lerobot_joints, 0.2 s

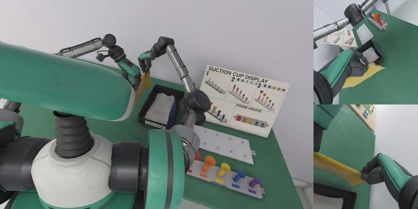R joints 99 32 -58 65 88 -79 -35, 675 -140 172, 14 -4 -99, 45 89 3, 0, tips 14 34 125, 22 47 125, 4 48 125, -12 47 121, -28 49 109. L joints 114 17 -81 75 124 -78 -48, 495 -80 176, 0 0 -100, 31 95 0, 0, tips 17 -53 120, 21 -67 124, 4 -44 124, -13 -54 122, -28 -56 109. Torso joints 164. Base. Camera -110 -142 619, 74 -9 -67, -2 -99 11
{"right_j1.pos": 99.3, "right_j2.pos": 31.6, "right_j3.pos": -57.8, "right_j4.pos": 65.5, "right_j5.pos": 88.2, "right_j6.pos": -79.0, "right_j7.pos": -34.8, "right_grip.pos": 0, "right_thumb_x.pos": 14.4, "right_thumb_y.pos": 33.9, "right_thumb_z.pos": 125.0, "right_index_x.pos": 21.7, "right_index_y.pos": 47.1, "right_index_z.pos": 124.6, "right_middle_x.pos": 3.7, "right_middle_y.pos": 48.2, "right_middle_z.pos": 125.4, "right_ring_x.pos": -12.4, "right_ring_y.pos": 46.7, "right_ring_z.pos": 121.3, "right_little_x.pos": -27.8, "right_little_y.pos": 48.9, "right_little_z.pos": 108.7, "left_j1.pos": 113.7, "left_j2.pos": 16.7, "left_j3.pos": -81.4, "left_j4.pos": 75.4, "left_j5.pos": 124.3, "left_j6.pos": -78.1, "left_j7.pos": -47.6, "left_grip.pos": 0, "left_thumb_x.pos": 16.9, "left_thumb_y.pos": -52.7, "left_thumb_z.pos": 120.3, "left_index_x.pos": 21.1, "left_index_y.pos": -66.7, "left_index_z.pos": 124.3, "left_middle_x.pos": 4.4, "left_middle_y.pos": -44.0, "left_middle_z.pos": 123.9, "left_ring_x.pos": -12.6, "left_ring_y.pos": -53.9, "left_ring_z.pos": 121.7, "left_little_x.pos": -27.9, "left_little_y.pos": -55.8, "left_little_z.pos": 109.0, "t1.pos": 164.3, "forward.pos": 0.0, "left.pos": 0.0, "turn_left.pos": 0.0}

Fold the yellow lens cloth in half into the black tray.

{"right_j1.pos": 99.3, "right_j2.pos": 31.6, "right_j3.pos": -57.9, "right_j4.pos": 65.5, "right_j5.pos": 88.2, "right_j6.pos": -79.0, "right_j7.pos": -34.8, "right_grip.pos": 0, "right_thumb_x.pos": 15.6, "right_thumb_y.pos": 44.6, "right_thumb_z.pos": 121.8, "right_index_x.pos": 20.8, "right_index_y.pos": 42.1, "right_index_z.pos": 123.2, "right_middle_x.pos": 4.2, "right_middle_y.pos": 45.3, "right_middle_z.pos": 124.0, "right_ring_x.pos": -12.4, "right_ring_y.pos": 46.6, "right_ring_z.pos": 121.3, "right_little_x.pos": -27.8, "right_little_y.pos": 48.9, "right_little_z.pos": 108.7, "left_j1.pos": 113.7, "left_j2.pos": 16.7, "left_j3.pos": -81.4, "left_j4.pos": 75.4, "left_j5.pos": 124.3, "left_j6.pos": -78.1, "left_j7.pos": -47.6, "left_grip.pos": 0, "left_thumb_x.pos": 17.2, "left_thumb_y.pos": -57.7, "left_thumb_z.pos": 117.6, "left_index_x.pos": 20.9, "left_index_y.pos": -63.6, "left_index_z.pos": 123.1, "left_middle_x.pos": 4.1, "left_middle_y.pos": -41.4, "left_middle_z.pos": 122.4, "left_ring_x.pos": -12.6, "left_ring_y.pos": -54.3, "left_ring_z.pos": 121.8, "left_little_x.pos": -27.9, "left_little_y.pos": -56.2, "left_little_z.pos": 109.0, "t1.pos": 164.3, "forward.pos": 0.1, "left.pos": -0.1, "turn_left.pos": 0.0}
